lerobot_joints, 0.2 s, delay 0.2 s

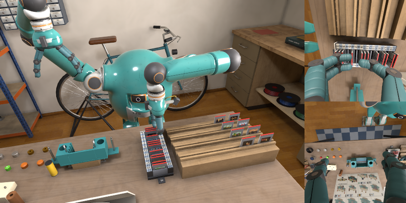R joints 45 143 22 93 -32 115 123, 311 -311 324, 0 0 -100, 0 100 0, 126, tips 0 -75 146, 12 74 147, -12 74 147. L joints 139 50 -80 99 -66 92 80, 457 21 100, 0 -1 -100, 100 -1 0, 13, tips 0 16 129, 12 -15 130, -12 -14 130. Torso joints 352. Base. Camera 1010 -64 598, -83 11 -55, 17 98 -6
{"right_j1.pos": 45.3, "right_j2.pos": 142.5, "right_j3.pos": 22.1, "right_j4.pos": 92.8, "right_j5.pos": -31.6, "right_j6.pos": 114.9, "right_j7.pos": 123.4, "right_grip.pos": 100, "right_thumb_x.pos": 0.0, "right_thumb_y.pos": -74.9, "right_thumb_z.pos": 145.6, "right_index_x.pos": 11.5, "right_index_y.pos": 73.6, "right_index_z.pos": 146.7, "right_middle_x.pos": -11.5, "right_middle_y.pos": 73.6, "right_middle_z.pos": 146.7, "left_j1.pos": 138.7, "left_j2.pos": 49.8, "left_j3.pos": -80.1, "left_j4.pos": 99.1, "left_j5.pos": -65.9, "left_j6.pos": 92.0, "left_j7.pos": 79.7, "left_grip.pos": 10, "left_thumb_x.pos": 0.0, "left_thumb_y.pos": 15.7, "left_thumb_z.pos": 128.9, "left_index_x.pos": 11.5, "left_index_y.pos": -15.0, "left_index_z.pos": 130.5, "left_middle_x.pos": -11.5, "left_middle_y.pos": -14.2, "left_middle_z.pos": 129.9, "t1.pos": 352.0, "forward.pos": 0.0, "left.pos": 0.0, "turn_left.pos": 0.0}

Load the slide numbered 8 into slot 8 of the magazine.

{"right_j1.pos": 45.3, "right_j2.pos": 142.7, "right_j3.pos": 22.1, "right_j4.pos": 92.6, "right_j5.pos": -31.5, "right_j6.pos": 115.1, "right_j7.pos": 123.3, "right_grip.pos": 100, "right_thumb_x.pos": 0.0, "right_thumb_y.pos": -74.9, "right_thumb_z.pos": 145.6, "right_index_x.pos": 11.5, "right_index_y.pos": 73.6, "right_index_z.pos": 146.8, "right_middle_x.pos": -11.5, "right_middle_y.pos": 73.6, "right_middle_z.pos": 146.8, "left_j1.pos": 138.6, "left_j2.pos": 61.0, "left_j3.pos": -80.1, "left_j4.pos": 95.5, "left_j5.pos": -65.2, "left_j6.pos": 98.0, "left_j7.pos": 66.3, "left_grip.pos": 11, "left_thumb_x.pos": 0.0, "left_thumb_y.pos": 15.9, "left_thumb_z.pos": 129.0, "left_index_x.pos": 11.5, "left_index_y.pos": -15.2, "left_index_z.pos": 130.4, "left_middle_x.pos": -11.5, "left_middle_y.pos": -14.9, "left_middle_z.pos": 130.9, "t1.pos": 351.0, "forward.pos": 0.0, "left.pos": 0.0, "turn_left.pos": 0.0}
